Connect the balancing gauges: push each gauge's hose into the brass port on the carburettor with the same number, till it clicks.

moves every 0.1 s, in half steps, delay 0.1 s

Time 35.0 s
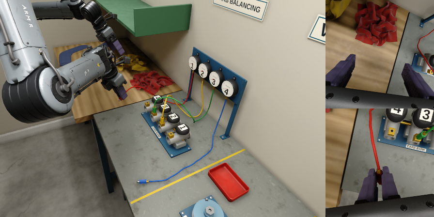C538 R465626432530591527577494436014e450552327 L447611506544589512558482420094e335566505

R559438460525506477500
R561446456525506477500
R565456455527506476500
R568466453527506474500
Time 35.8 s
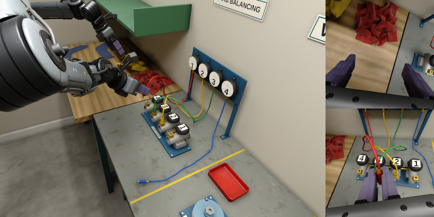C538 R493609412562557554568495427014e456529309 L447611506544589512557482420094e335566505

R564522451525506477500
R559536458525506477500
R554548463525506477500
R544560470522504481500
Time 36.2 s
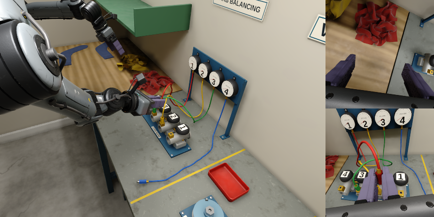C538 R507615401573534560564498423014e452537313 L447611506544589512558482420094e335566505

R537570477516504484500
R530570484511504489500
R519564489507504495500
R511548492504502497500
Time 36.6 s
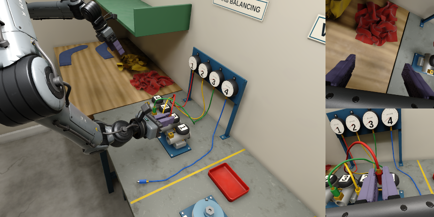C538 R515630397577518561563500422014e446552325 L447611506544589512558482420094e335566505

R506530497
R504514499
hold
hold
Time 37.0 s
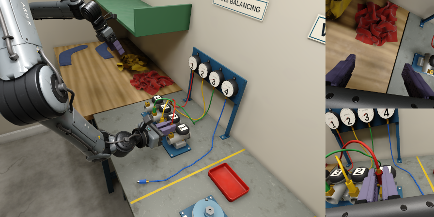C538 R516636396577517561562500422014e444556329 L447611506544589512558482420094e335566505

R500500498
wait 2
R500506500
R500512498
R498514498498500500500
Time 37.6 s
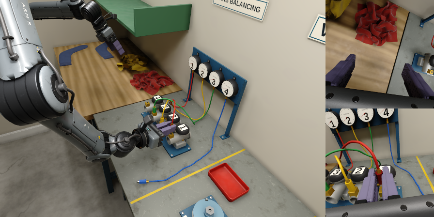C538 R516636396577517561562500422014e444556329 L447611506544589512558482420094e335566505

R498512500
R500512500
R500512500
R500512498
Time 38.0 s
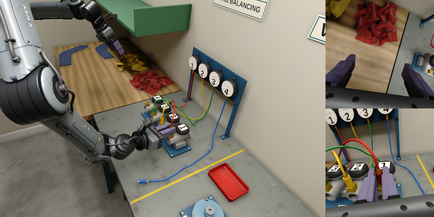C538 R516639396577517561562500422014e443558332 L447611506544589512558482420094e335566505

R500512498
hold
hold
hold
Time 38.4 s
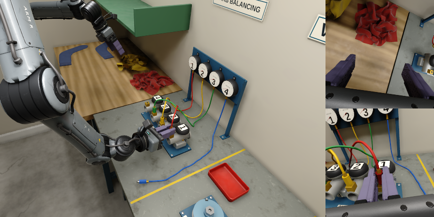C538 R516640396577516562562500422014e442559333 L447611506544589512558482420094e335566505

hold
hold
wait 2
R494518499497500504500
R488526498495500507500
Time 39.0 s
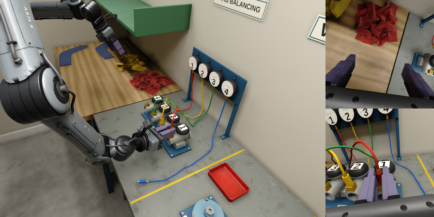C538 R516640396577516562562500422014e442559333 L447611506544589512558482420094e335566505

R482534498493500511500
R475540497494500513500
hold
hold
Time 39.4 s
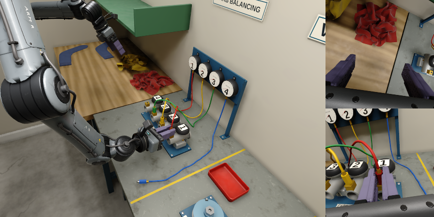C538 R516641396577517561562500421014e442560334 L448611506544589512557482420094e335566506

R475532497
hold
R475530497
R482524498495498509500
R488514498497500506500
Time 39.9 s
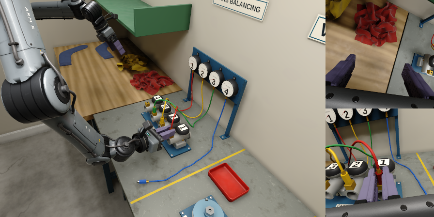C538 R516641396577517561562500421014e442560334 L448611506544589512557482420094e335566505

R494506499496500503500
R500500500498500500500
R500498500
hold
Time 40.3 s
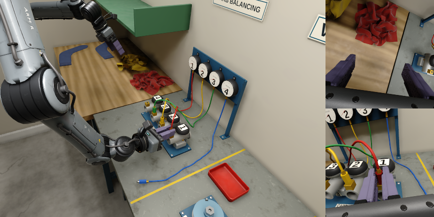C538 R516641396578517561562499421014e442560334 L447611506544589512557482420094e335566505

hold
R500500500
hold
hold
hold
L500500500
hold
hold
hold
R500500500500500500513
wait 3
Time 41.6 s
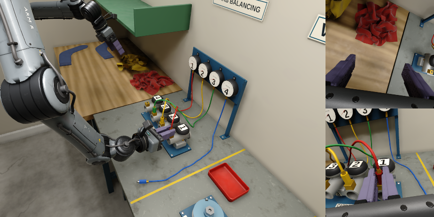C538 R516641396578517561562499421015e442560334 L447611506544589512558482420094e335566505

hold
hold
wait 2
R495498495500500502507
R491496489499502506500
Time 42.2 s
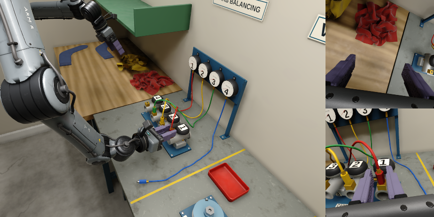C538 R516641396578517561562500421027e442559333 L447611506544589512558482420094e335566505

R486496482496504513500
R481498478492506517500
R478500473489508524500
R476502473488510530500
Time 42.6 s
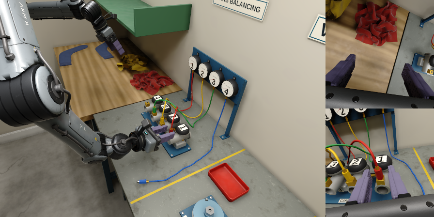C538 R512641392577528557558503419034e444552323 L447611506544589512557482420094e335566505

R478504471488510534500
R480504470488510534500
R482504468488510532500
R480506468488510534500
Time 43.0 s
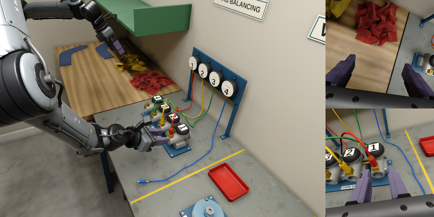C538 R507641385571552547550509414034e448540313 L447611506544589512557482420094e335566505

R482506468488510534500
R486506468486510532500
R486508468486510532500
R484508468488510534500
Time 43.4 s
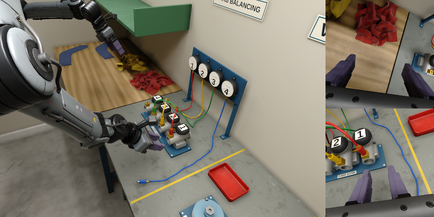C538 R503643378559573535540512409034e453530308 L447611506544589512558482420094e335566505

R484510468488510534500
R486512468488510534500
R486512468486510534500
R485512466486510534500
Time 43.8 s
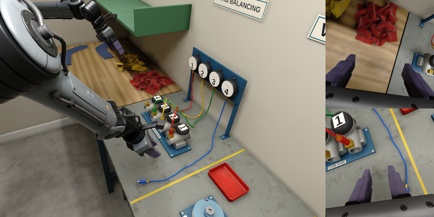C538 R500645371543587526531513406034e457524307 L447611506544589512558482420094e335566505

R485514466488510534500
R488516467486510534500
R486518470486510534500
R488520473488510534500
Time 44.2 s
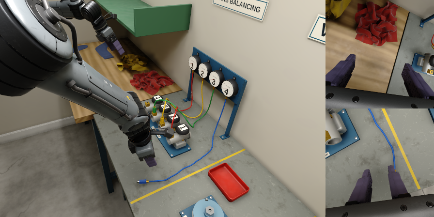C538 R497648363518598512519509402034e461524309 L447611506544589512558482420094e335566505

R486524474486510534500
R489526479486510532500
R490528485490508530500
R492526489491506523500
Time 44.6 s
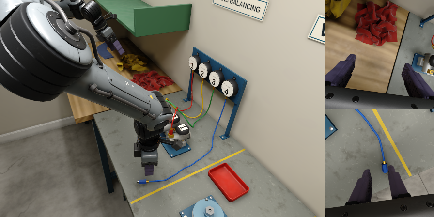C538 R494653358497600504511504401034e464530315 L447611506544589512558482420094e335566505

R495520493494504515500
R496514497497502508500
R497506496499502504500
hold
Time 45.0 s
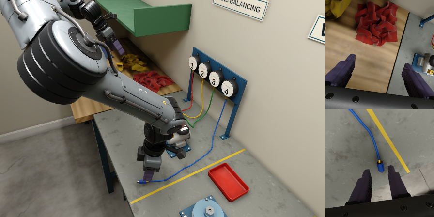C538 R493658356483599500507501400034e466536322 L447611506544589512558482420094e335566505

hold
hold
R498510500498498500500
R496524501
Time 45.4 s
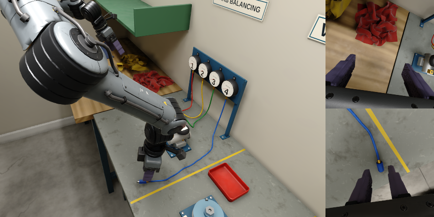C538 R493658356483599499507500400034e466536322 L447611506544589512558482420094e335566505

R492538501
R490546499498498500500
R490540499
R494530501
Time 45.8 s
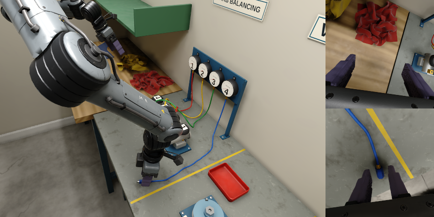C538 R491666356483598498508499400034e466541326 L447611506544589512558482420094e335566505

R497518496500500500500
R498510500
hold
hold
